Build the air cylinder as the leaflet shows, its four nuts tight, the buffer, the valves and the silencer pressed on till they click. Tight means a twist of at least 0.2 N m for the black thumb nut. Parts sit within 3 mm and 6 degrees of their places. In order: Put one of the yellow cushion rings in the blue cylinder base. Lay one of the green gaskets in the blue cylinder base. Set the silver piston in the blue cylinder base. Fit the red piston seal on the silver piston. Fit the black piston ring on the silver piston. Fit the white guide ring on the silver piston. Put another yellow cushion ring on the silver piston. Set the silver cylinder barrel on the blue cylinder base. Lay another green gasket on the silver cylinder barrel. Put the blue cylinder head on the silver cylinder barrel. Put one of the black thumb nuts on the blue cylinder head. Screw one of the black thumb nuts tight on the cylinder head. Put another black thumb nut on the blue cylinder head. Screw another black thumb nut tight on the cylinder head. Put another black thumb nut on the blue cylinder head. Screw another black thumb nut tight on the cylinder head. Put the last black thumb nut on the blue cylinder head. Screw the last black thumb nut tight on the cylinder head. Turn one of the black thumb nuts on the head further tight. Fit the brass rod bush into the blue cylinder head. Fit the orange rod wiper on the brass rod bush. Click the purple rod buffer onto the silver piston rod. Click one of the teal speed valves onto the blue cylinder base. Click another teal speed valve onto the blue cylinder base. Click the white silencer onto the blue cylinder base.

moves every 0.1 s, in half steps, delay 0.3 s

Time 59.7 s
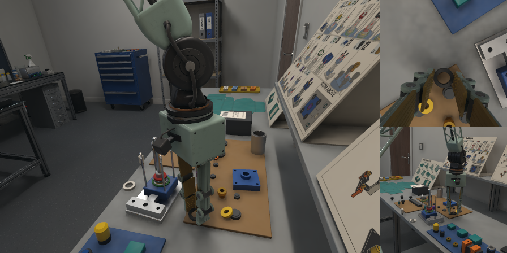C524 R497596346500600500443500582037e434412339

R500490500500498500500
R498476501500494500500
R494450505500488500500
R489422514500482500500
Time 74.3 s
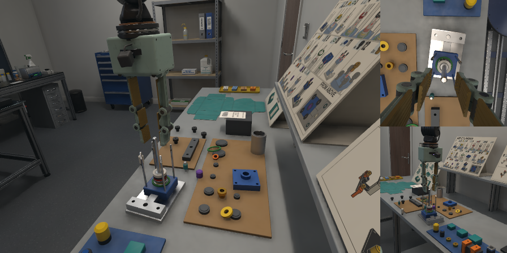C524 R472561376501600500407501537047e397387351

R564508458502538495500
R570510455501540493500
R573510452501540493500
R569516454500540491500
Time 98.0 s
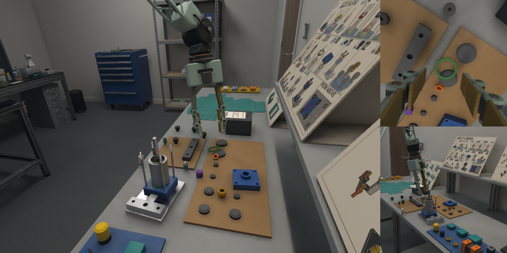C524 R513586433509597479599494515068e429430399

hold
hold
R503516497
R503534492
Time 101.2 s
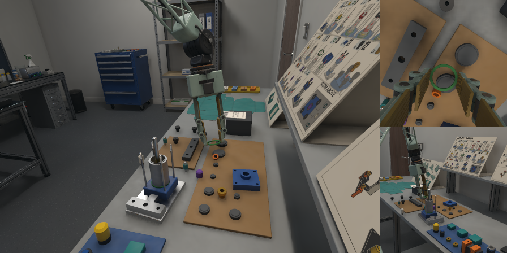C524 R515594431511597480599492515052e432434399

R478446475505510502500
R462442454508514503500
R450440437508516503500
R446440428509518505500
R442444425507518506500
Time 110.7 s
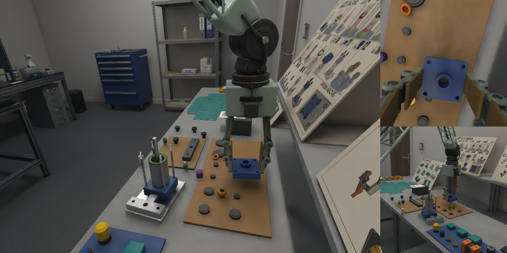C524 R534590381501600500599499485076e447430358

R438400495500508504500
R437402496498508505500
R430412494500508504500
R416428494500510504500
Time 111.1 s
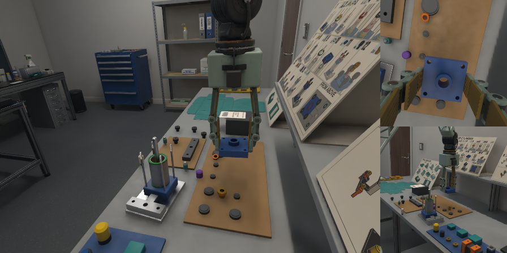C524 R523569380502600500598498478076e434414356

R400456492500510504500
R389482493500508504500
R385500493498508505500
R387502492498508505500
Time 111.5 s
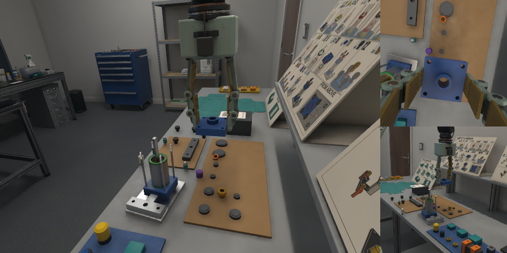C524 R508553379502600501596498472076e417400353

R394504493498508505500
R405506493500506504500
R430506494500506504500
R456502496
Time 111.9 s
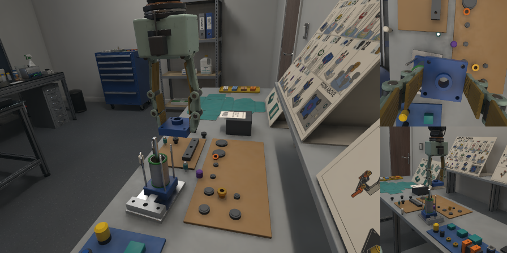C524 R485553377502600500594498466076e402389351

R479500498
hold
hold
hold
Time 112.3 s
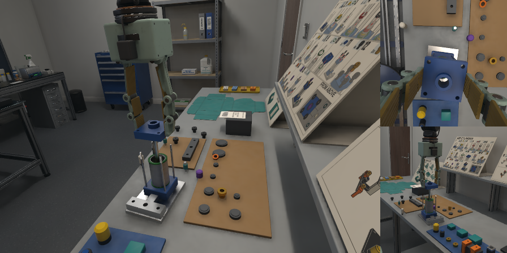C524 R472554376502600500593498463076e393384350

R502508499
R502520499
R502534499
R500538500
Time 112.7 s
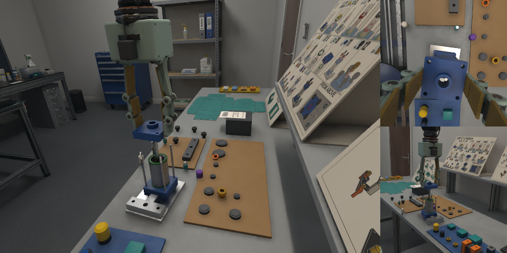C524 R471554376500600500593500463076e393384350

R500540500
R498536501
R497530499
R499522498
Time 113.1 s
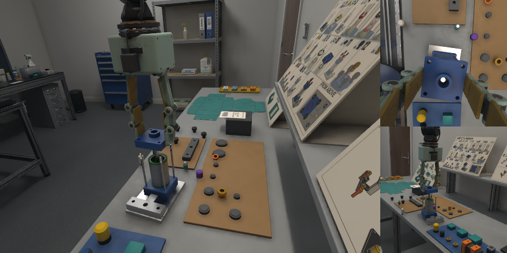C524 R472561376500600500593500463076e398387351

R500510500
hold
hold
hold
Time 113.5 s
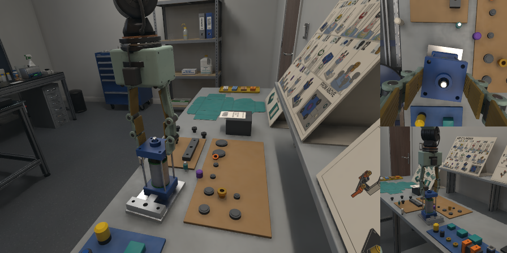C524 R471567376500600500593500463076e402390353

R500512500
R500526500
R502530499
R500522500
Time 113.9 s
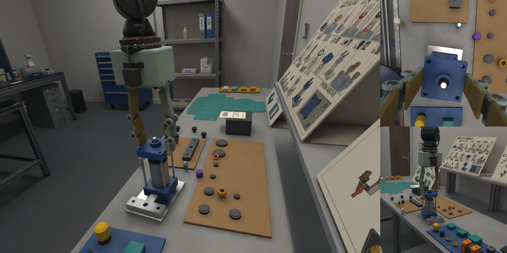C524 R472568376501600500593499463076e402390353

R500510500
hold
hold
R500504500500500500514
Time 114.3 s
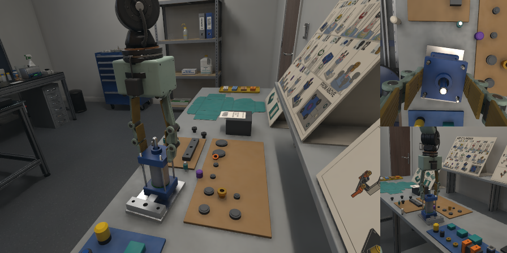C524 R472573376500600500593500463075e406392354

R500504500500500500508
hold
hold
hold
hold
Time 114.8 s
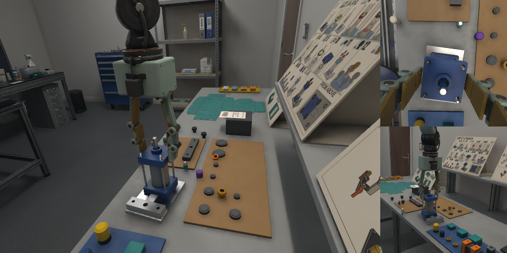C524 R472573376500600500593500463089e406393354

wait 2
R500480500
R500456500
R499424498
R500410500500496500500
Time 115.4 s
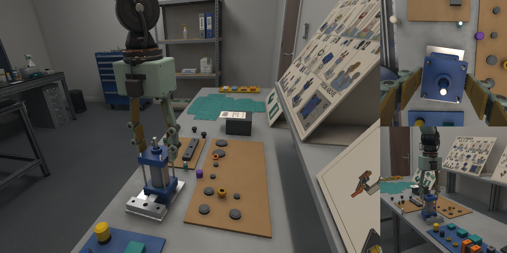C524 R472573376500600500593500463084e406393354

R501414506500482500500
R501436517499466503500
R505474535499454503500
R508504556499446503460
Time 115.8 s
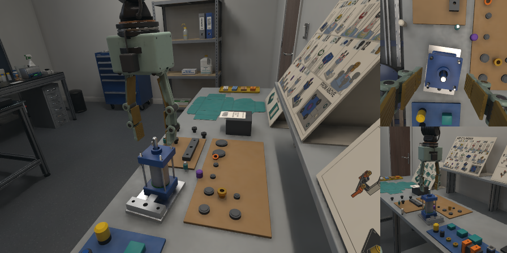C524 R471558376501600500594499465084e397387351

R507528574498440501460
R508538582500438500460
R507542584502436499466
R510542585502436499500
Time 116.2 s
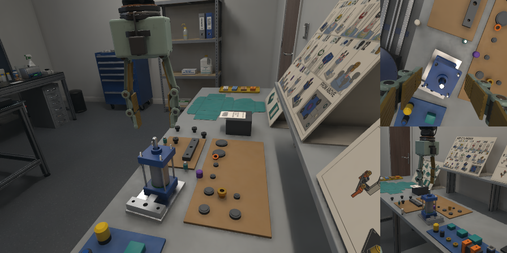C524 R472553384500600500600500499080e393385353

R508542586502436499500
R508542586503436501500
R508542586504436500500
R508542586504436498500
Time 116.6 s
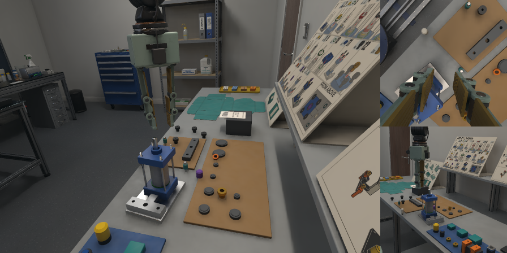C524 R474562402500600498590501543040e400391364

R507542584504438498500
R510540585504438498500
R510544585504436500500
R507542584504436498500
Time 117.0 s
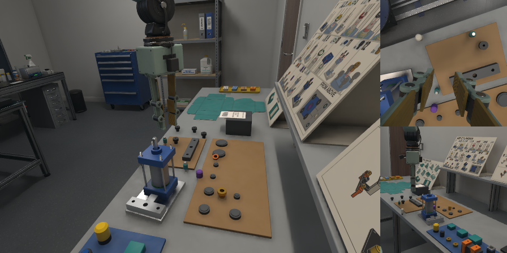C524 R475569417500600498566502575040e406399376

R509540584504438498500
R507536578504444498500
R507530558504458498500
R504520538504472498500
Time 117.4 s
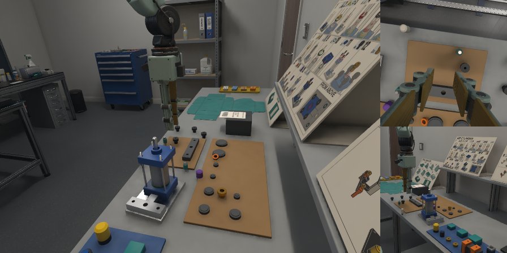C524 R477578435499600498525502597040e411408389

R504508518504486498500
hold
hold
hold
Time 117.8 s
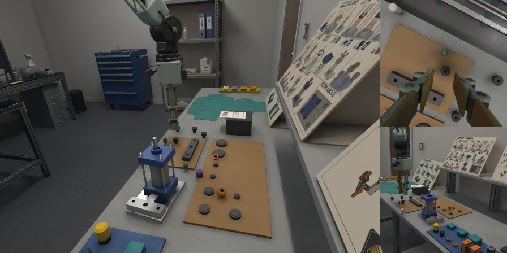C524 R478584447500600498494502600040e413415397

R498518501
R498538501
R498560501
R497564499
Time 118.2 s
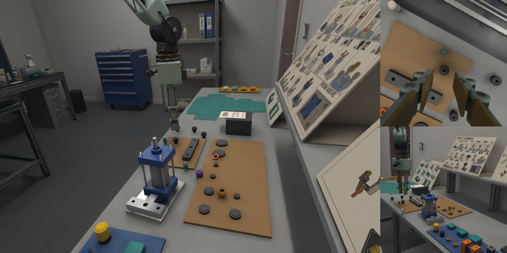C524 R478584448500600500492500600040e413415397

R500554500
R500534500
R500514500
hold
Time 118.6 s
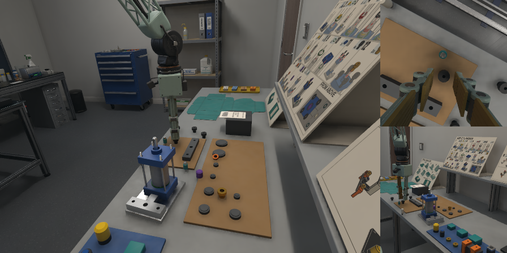C524 R478596448500600499492501600040e417420401

hold
R500500500
R500500500500500500475
hold
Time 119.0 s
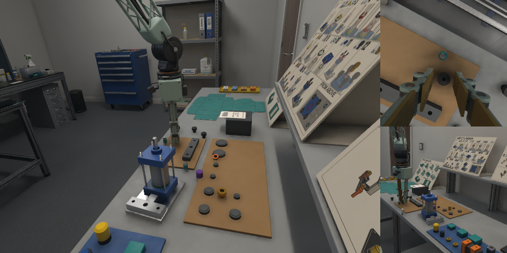C524 R478599448500600500492500600040e419423402

hold
hold
hold
hold
R500498500
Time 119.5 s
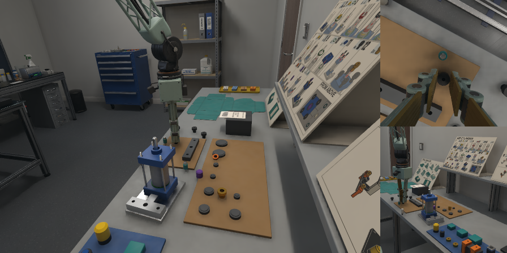C524 R478599448500600500492500600024e419423402

R500486500
R500472500
R500466500
R500472500
R500486500
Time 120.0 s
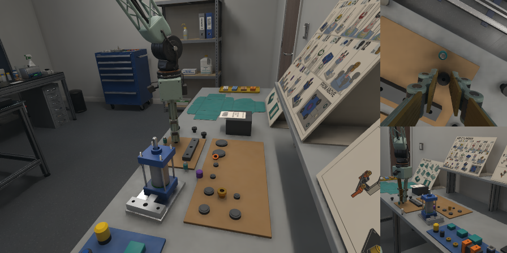C524 R478598448500600500492500600024e419422402

hold
hold
R501484497500486500500
R499468492500470500500
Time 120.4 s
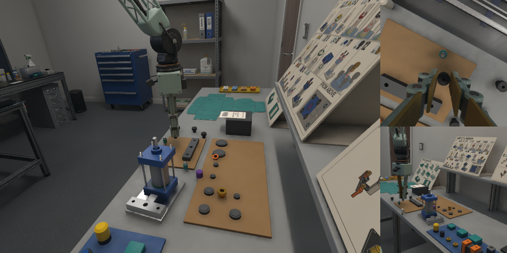C524 R478592448500600500492500600024e416419400

R493454475500454500500
R491456456500444500500
R486460440501440502500
R486464434499438503500
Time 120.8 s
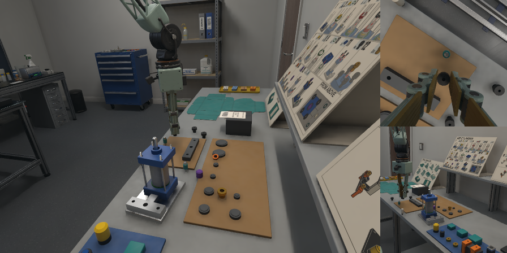C524 R477588447501600500478500597024e415417399

R486468430496438502500
R485470428496438502500
R483468429496440502500
R485468428496440502500
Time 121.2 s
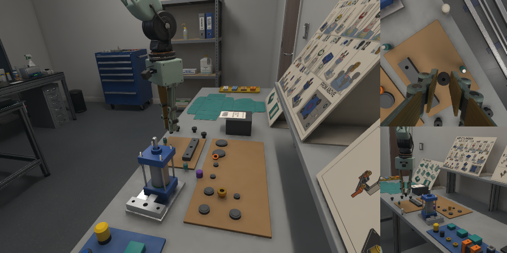C524 R475580434501600501438499578024e411408389

R485468428496438502500
R485470428496438502500
R483468429496438502500
R486468430497438499500
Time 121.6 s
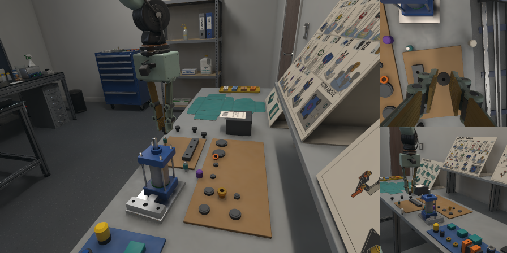C524 R472573420501600501410500544024e406400379

R485468428496438502500
R485468428496440502500
R485468428496440502500
R483468429496438502500
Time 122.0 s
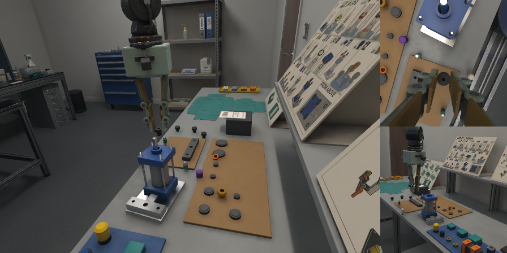C524 R469568407501600501400501506024e401393369

R486468430496438502500
R485468428496438502500
R486470430496440500500
R486476434497440499500
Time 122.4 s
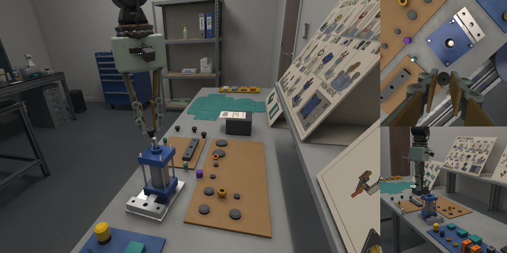C524 R465560390500600501410501457024e395387359

R487496447496440502500
R494516461496442502500
R497528479496454502500
R499524492497470499500
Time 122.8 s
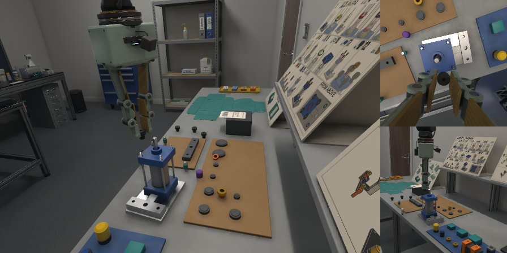C524 R462555376501600502437502422024e388382349

R501514497497486499500
R500506500
R500500500500500500500
hold
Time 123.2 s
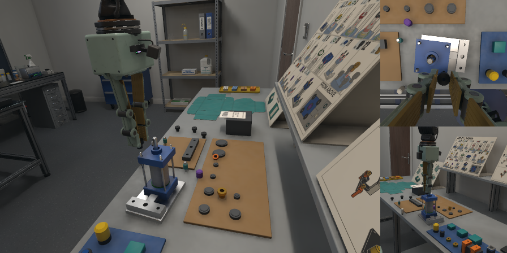C524 R462559372500600501461500408024e391383348

R500500500
R500502500
R500510500
R500518500500498500500
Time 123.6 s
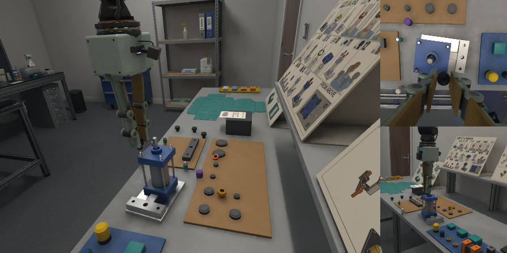C524 R462560372500600500463500407024e391383348

R500524500
R500520500
R500512500
hold
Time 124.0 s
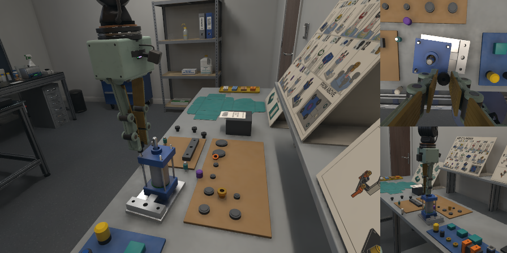C524 R462562372500600500464500407024e393384349

hold
R500500500502536499500
R500500500502570499500
R500500500500584500500
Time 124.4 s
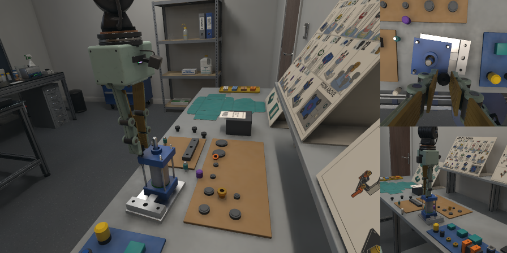C524 R462564372500600500464500407024e395385350

R500500500500582500500
R500500500502584499500
R500500500500584500500
R500500500500584500500
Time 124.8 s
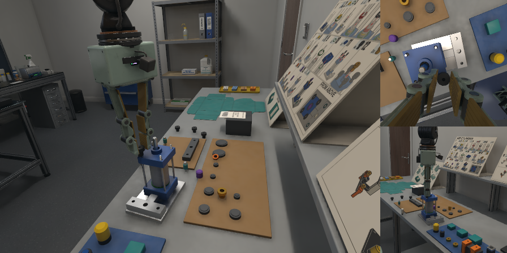C524 R462564372500600500426500433024e394385349

R500500500500584500500
R500500500502586499500
R500500500500586500500
R500500500500586500500
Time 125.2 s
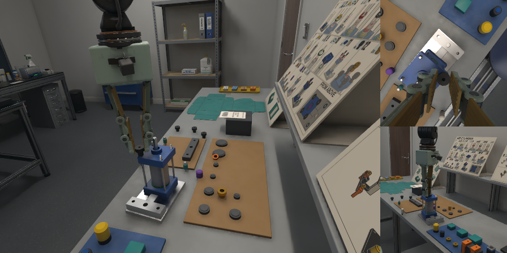C524 R462564372500600500402500481024e394385350

R500500500501584502500
R500500500502582499500
R500500500502584499500
R500500500500584500500
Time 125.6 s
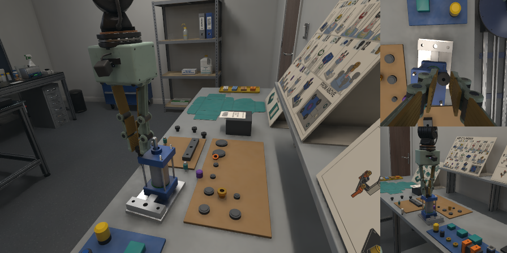C524 R462564372500600500413500549024e394385350

R501500502501586502500
R501500502501586502500
R500500500502586499500
R500500500502584499500
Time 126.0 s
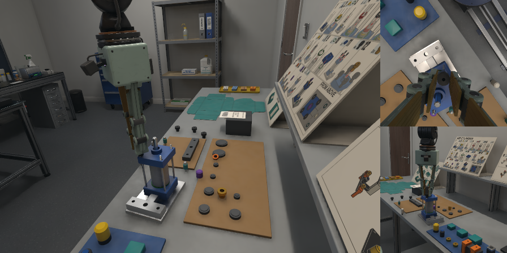C524 R462564372500600500456500590024e394385349

R500500500502586499500
R501500502503586501500
R501500502503584501500
R501500502503582501500
